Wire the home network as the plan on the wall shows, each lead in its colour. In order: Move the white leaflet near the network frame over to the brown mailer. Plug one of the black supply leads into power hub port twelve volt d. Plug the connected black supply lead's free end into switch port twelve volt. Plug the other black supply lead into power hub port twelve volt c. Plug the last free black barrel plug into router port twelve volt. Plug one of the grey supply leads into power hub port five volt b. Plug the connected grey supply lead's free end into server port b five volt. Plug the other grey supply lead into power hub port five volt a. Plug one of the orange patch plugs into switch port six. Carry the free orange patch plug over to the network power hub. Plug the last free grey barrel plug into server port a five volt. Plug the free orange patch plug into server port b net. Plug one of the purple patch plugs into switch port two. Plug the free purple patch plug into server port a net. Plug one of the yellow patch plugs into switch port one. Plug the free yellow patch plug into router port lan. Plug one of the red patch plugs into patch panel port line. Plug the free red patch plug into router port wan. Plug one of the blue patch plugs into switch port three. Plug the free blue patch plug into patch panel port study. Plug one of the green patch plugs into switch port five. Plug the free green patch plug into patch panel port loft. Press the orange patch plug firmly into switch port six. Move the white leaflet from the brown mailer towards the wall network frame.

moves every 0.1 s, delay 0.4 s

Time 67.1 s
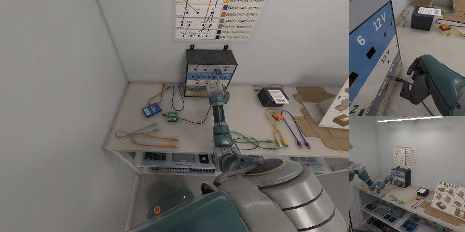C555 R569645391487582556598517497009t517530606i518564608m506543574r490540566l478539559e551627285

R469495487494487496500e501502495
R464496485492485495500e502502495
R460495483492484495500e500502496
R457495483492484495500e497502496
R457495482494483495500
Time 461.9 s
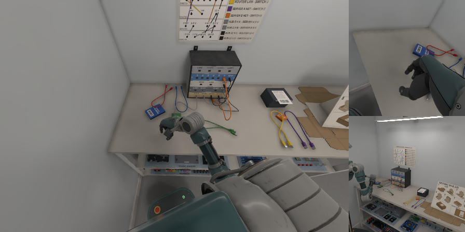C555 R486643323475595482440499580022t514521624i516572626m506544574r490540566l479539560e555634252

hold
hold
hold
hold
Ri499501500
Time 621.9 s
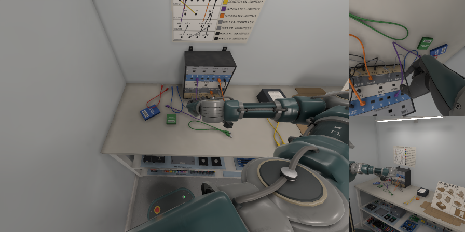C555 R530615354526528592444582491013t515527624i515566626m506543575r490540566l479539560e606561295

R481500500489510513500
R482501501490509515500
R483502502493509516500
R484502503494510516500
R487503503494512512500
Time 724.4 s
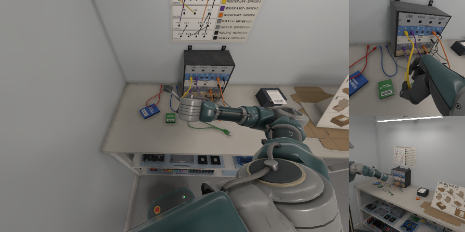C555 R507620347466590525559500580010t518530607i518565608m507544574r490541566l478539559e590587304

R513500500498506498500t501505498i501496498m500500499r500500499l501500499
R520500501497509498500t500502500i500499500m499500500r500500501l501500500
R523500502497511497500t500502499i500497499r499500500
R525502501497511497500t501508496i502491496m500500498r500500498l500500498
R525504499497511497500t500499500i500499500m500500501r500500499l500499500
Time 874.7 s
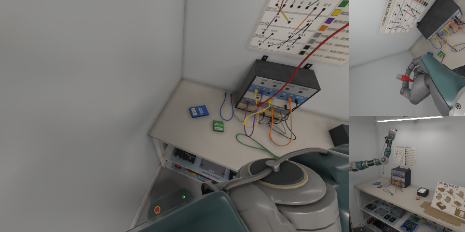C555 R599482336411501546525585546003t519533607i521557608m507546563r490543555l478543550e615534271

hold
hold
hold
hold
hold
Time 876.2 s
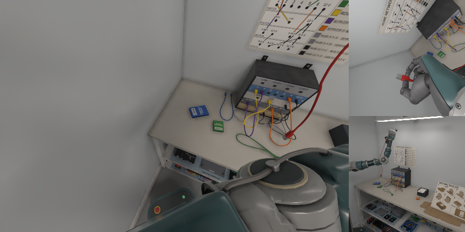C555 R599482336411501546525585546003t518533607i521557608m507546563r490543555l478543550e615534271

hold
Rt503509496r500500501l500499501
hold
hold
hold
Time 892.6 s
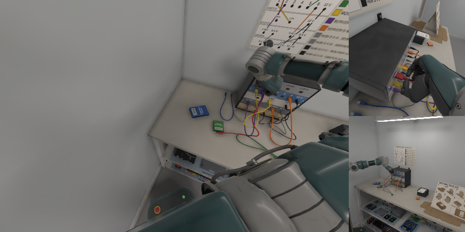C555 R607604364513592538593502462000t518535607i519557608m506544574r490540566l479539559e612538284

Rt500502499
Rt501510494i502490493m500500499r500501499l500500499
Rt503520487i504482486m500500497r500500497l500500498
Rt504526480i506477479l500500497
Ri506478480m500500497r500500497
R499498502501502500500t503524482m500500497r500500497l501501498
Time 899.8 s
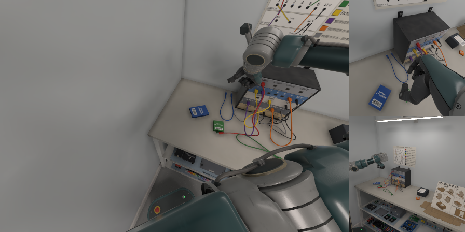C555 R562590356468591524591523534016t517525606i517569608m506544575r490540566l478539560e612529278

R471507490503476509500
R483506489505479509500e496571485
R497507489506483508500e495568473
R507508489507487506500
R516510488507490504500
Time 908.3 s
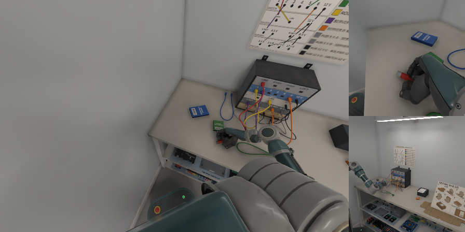C555 R560655316449582474454500589011t517529606i518565607m506544574r490541567l479539560e597606228

R502495500503511494500
R501496500502509495500
hold
hold
hold
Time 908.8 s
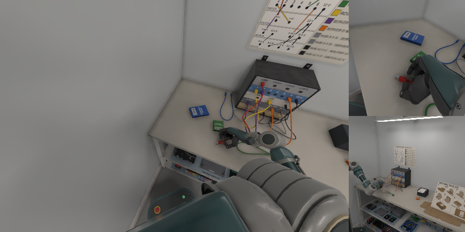C555 R562652316455588488475501597011t517529606i518565607m506544574r490541566l479539559e595604219

R499500500500500500500
R498502499
R495506498500501500500
R493509497500502500500
R494510498
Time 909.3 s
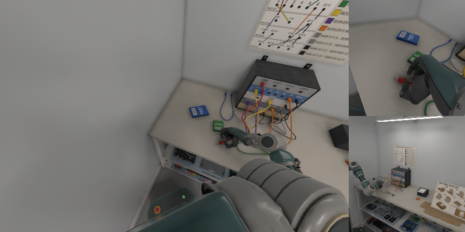C555 R562652316457590491480500598011t517529606i518565607m506544574r490541566l479539559e593604216

R496510499
R498510500
R499509500
hold
R499502500
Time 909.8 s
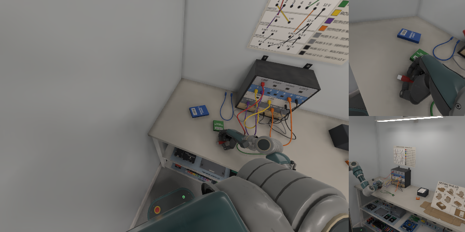C555 R560655315457590492482500598011t517529606i518565607m506544574r490541566l479539559e592605214

hold
hold
Rt499500501i499499501
hold
hold
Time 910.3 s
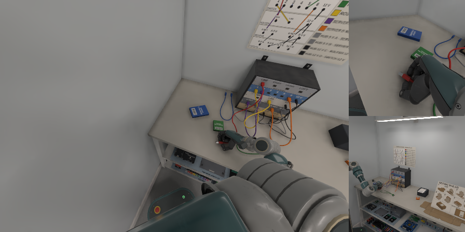C555 R560658316457590492482500598011t518529606i518565607m506544574r490541566l479539559e591606215

R499502498t499500501
Rt499504500i500496500
R499502498t500505500i501495500
Ri501495500
Ri501495500
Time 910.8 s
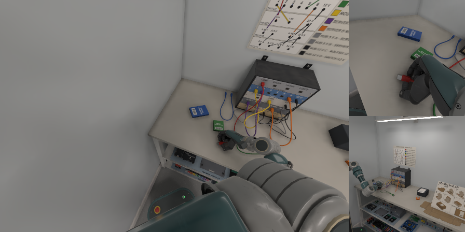C555 R560657316457590492482500598011t518529606i517565608m506544574r490541566l479539559e591606215

Rt500498500i500499500
Rt500502499i500496498m500500499r500500499
Rt500507497i501493496m500500497r500500497l501500497
Rt501509496i502491495m500500497
R499501500500500501500t500509497i501492497m500500497r500500497
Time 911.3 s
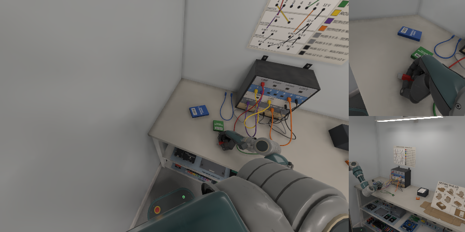C555 R560658315457590492482500598004t518533606i519559608m506544574r490541566l479539559e591606214

R499501500499500506500t500509496m500500497r500500497l501500498
R499501500498500511500m500500497l501500498
R499501500497500513500i501492496m500500497r500500497l500500498
R499501500498500512500m500500497l500500498
R499501500499500507500t501510495i502491496m500500497r500501497l500500498
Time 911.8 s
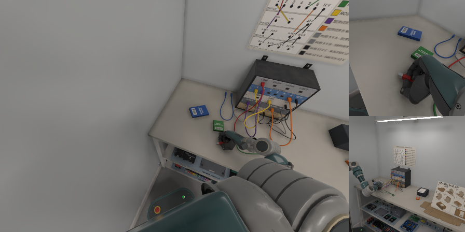C555 R560658315455589492482500598000t518535606i519556606m506544570r490540562l479539556e591606214

hold
Rm500501498r500501498l500501499
hold
Rt501514493i501488494m500501498r499501499l500501499
Rt502518489i502484490l500501499
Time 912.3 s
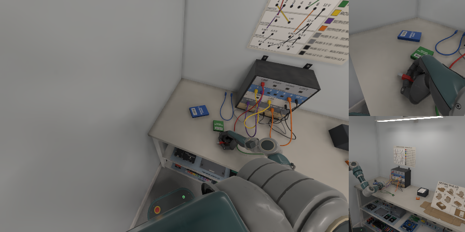C555 R560657315442581490482499598000t518535606i519555607m507544565r490541558l479539553e590607216

R498501499t502519489r500501499
R498498499i504484489r500501499l500501499
R498495499t502519488r500501499
R499491499
R499488500t501515492i503487493r500501499
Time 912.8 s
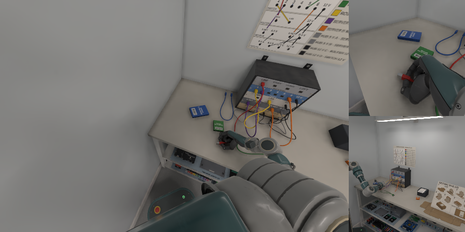C555 R560657315442581490482499598000t518535607i519555607m507545563r490542557l479541551e590607216

R499485500t500510495i501491496m500500499
R499485500i501492496
R499491500
Rm500500501
R499500500
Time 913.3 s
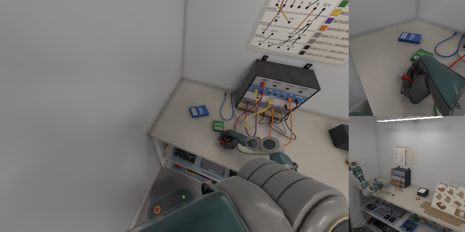C555 R560653315441580490482500598000t518535607i519555608m507545563r490543556l478542551e591606215

hold
R499498500499501500500
R500495500496505499500
R502491500493509498500
R503488499490513498500
R504487499488515498500
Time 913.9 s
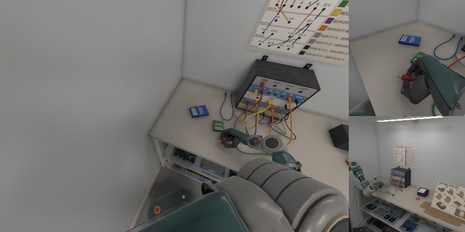C555 R560650315441580490482500598000t518535607i519555608m507545563r490543555l478542550e592605215

R504486499488516498500e504494499
R504486499488516498500e498503501
R504485499487516499500e498504503
R504485499487516499500i502491495
R504485499487516499500
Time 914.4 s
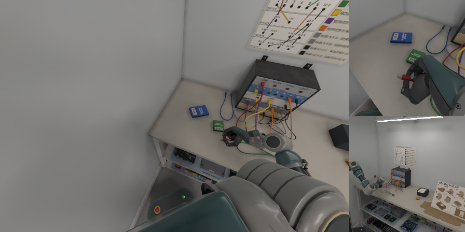C555 R562645314441580488502516599000t518535607i519555608m507545563r490543555l478542550e595601214

R504486499487516500500
R504486499487515501500
R504485499487515501500
R505485499487516502500
R505485499488516502500
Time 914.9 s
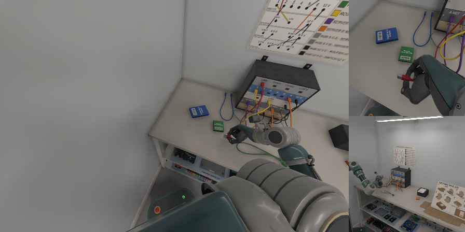C555 R564638314439578488529537588000t518535607i519555608m507545563r490543555l478542550e596601215

R506485499488516503500
R506485499487515503500
R506486499487515503500
R507486499488515504500
R509483498489515505500
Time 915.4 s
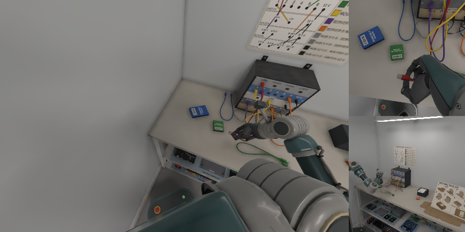C555 R567630313433574488550555567000t517535607i519555608m507545563r490543555l478542550e600598220

R513478497490514507500
R520471496494511511500e506492501
R526466496498509513500e505491497
R530464496500508513500e503494497
R530465497502508513500t501513493i501489494e500499499
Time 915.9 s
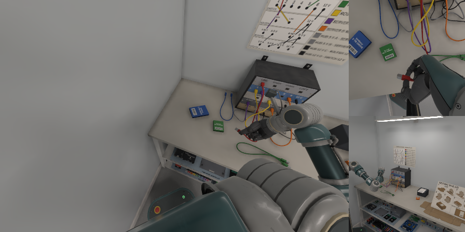C555 R571622312426566493559571538000t517535607i519555608m507545563r490543555l478542550e604596226

R529469499504509514500t502514492i502488493
R527474501504510515500t502516491i500486491
R523482504503512514500t503517490
R519488507501514513500t502513493i502489493m500500499
R517492510501516513500t502510495i501491495
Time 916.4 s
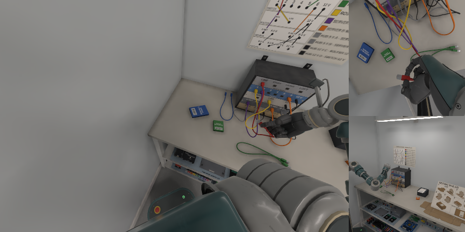C555 R585604311412548505547584528000t517535607i523554608m507545563r490543555l478542550e606593226

R516494513501516513500
R515497514502516513500
R513499515502516513500m500500501
R512502515503516512500
R511503515502516511500
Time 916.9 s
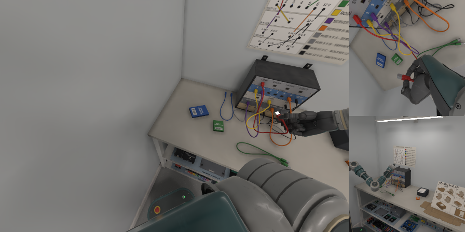C555 R596595315407525528532592522000t517535607i519555608m507545562r490543555l478542550e604596226

R510506517498516509500
R510508520494516507500
R510512523491516505500
R509514524489516504500
R509516525488516504500
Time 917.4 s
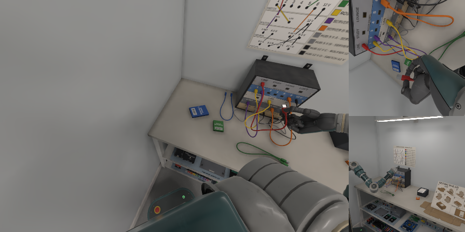C555 R604595324416504554517597518000t517535607i520555608m507545563r490543555l478542550e600602228

R509515524488515504500
R507513521490512503500
R504509515493509502500t501511494
R502505508
R500501502499502500500t501510495
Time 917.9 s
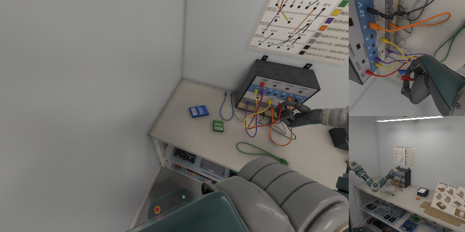C555 R610602337433509574510599497000t517535607i520555608m507545563r490543555l478542550e602601231

hold
hold
hold
R499505503
R500511506499500501500
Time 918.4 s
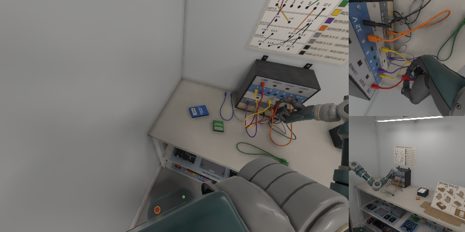C555 R612606342441513580506599488000t517535607i520555608m507545563r490543555l478542550e604599235

R501516509
R501519511499501502500
R501521512499501502500
R501521512499501502500
R501520512499501502500
R499518512499501502500
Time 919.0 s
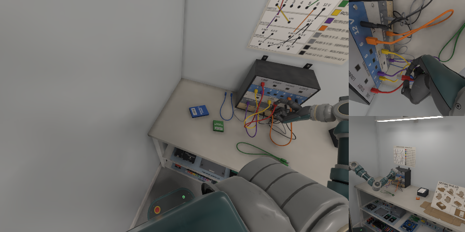C555 R613610344441513580505599487000t517535607i520555608m507545563r490543555l478542550e604600237

R497515512
R494512513499500501500
R491508513
R490507513
R489507513500500501500t502512494
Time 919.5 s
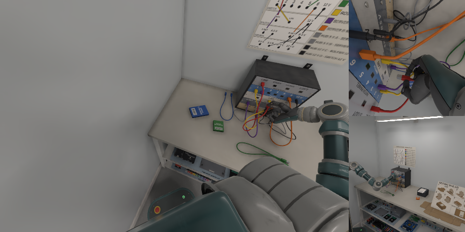C555 R614620351442512580501599486000t517535607i520555608m507545563r490543555l478542550e603602242

R488507513t502514492i501489493
R489506512499500501500t502516491i501488492
R490505509499500501500t502517490i502486491e501498507
R493503505t503519488i504485489
R495502502t503521487i504483488
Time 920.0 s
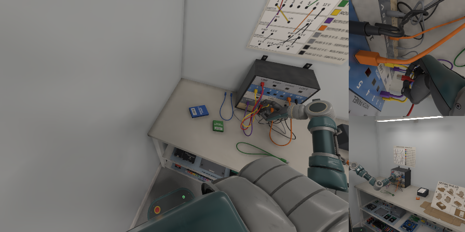C555 R610625357442512580500599485000t517534607i520554608m507545563r490543555l478542550e602603247

hold
hold
R497501501501500500500
R497501504505497498500
R498501506510494496500
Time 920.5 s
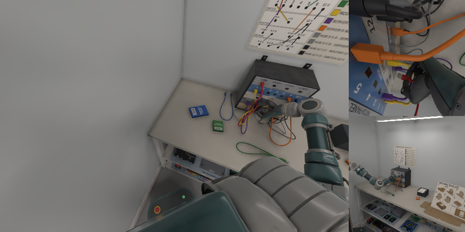C555 R608627361442512580499599484000t518534607i519554608m507545563r490543555l478542550e603603250

R499502508513493494500
R499502508513493494500
R498501506
R497500504504498499500
hold
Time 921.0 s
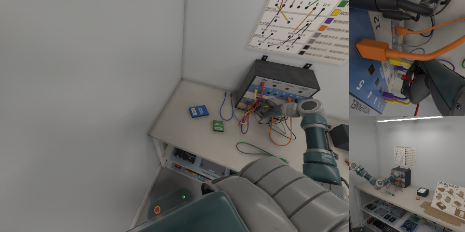C555 R608627362439509579503600491000t518534607i519554608m507545563r490543555l478542550e602604251

hold
R496500503500501504500
R496500505499501506500
R497500506
R497500507500500502500
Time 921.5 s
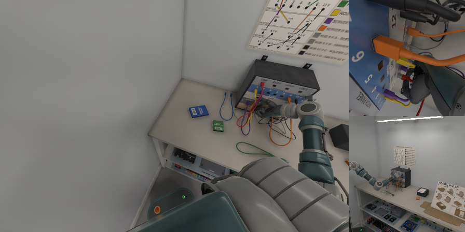C555 R609627364435504576509600503000t518534607i519554608m507545563r490543555l478542550e600606252

R497500507
R498500506500500501500
R498500505
R498501504500499502500
hold
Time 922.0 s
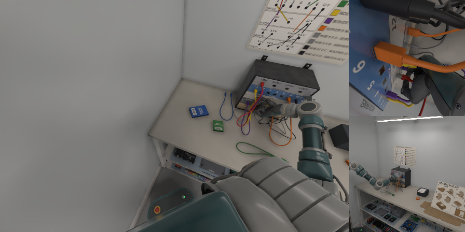C555 R609626365436502577505600502000t518534607i519554608m507545563r490543555l478542550e600606253

hold
hold
R498500505498499497500t503524485i505481486
R499500506497498494500t503527481i505479483
R500500506498499495500t504527481i506478482
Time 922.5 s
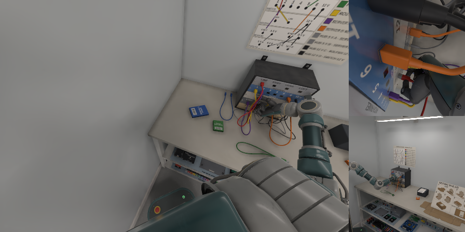C555 R610626366436502577504600501000t518534607i519554608m507545563r490543555l478542550e601605255

R500501506499501499500
R499501505500502501500
R499500505500502501500
R499500506
R498501507499501501500
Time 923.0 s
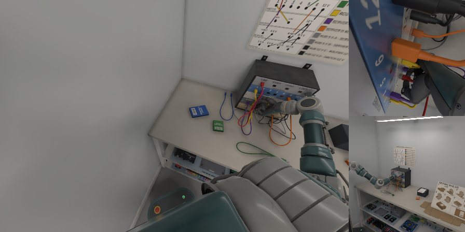C555 R611626367435508576510600497000t517535607i519554608m507545563r490543555l478542550e603603256

hold
hold
hold
R498501503
R497500500r500500501
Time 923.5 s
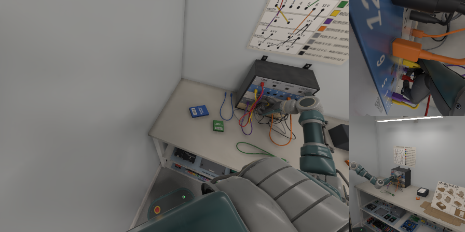C555 R611627368438509578509600496000t517535607i519554608m507545563r490543555l478542550e603603257

Rt503521486i504484488m500500502r500499502l500499501
R496500500501500500500t502508495i501497496m500499504r500499503l501499503
R495500497502504499500t501498499i499507500m500497508r500498508l501498507
R495500495503508498500t500497499i499508500m500499508r500499505l500499505
R494501492503511498500t500496500i499508501
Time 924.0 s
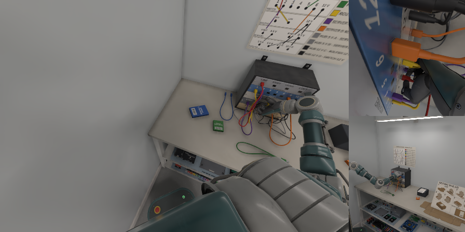C555 R611627368438509578509599495000t517535607i519554608m507545563r490543556l478542550e603603256

R495500492504511498500t500499500i500499501m499501504r500499504l500499503
R496501495503507499500
R498501499501503500500i500496501m500500501l501500502
R500500503498501501500i500495500
R501500505497501501500
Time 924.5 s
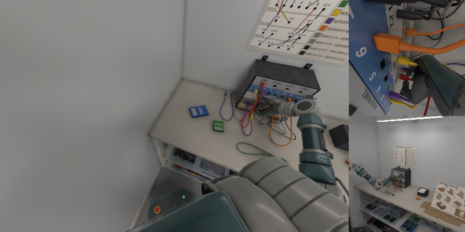C555 R610626366446509584511599497005t518532606i518560607m507543572r490541563l478540557e600606249

R501499505497500501500i501495500
R501499504498500501500t500506498i501496498r500500499
R501499504498500501500t502516492i503487491m500500497r500500497l500500498
R501498505t503525485i505480483
R500498505499500501500t504526483i505478482m500500497r500500497l501500497
